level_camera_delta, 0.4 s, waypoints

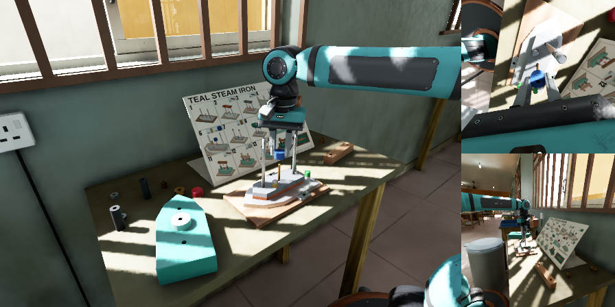R 121 308 623, 0 100 1, -93 -1 36, 27. Camera 448, -2 44 90, 100 5 0

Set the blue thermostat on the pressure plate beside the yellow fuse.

R500512499500500500495
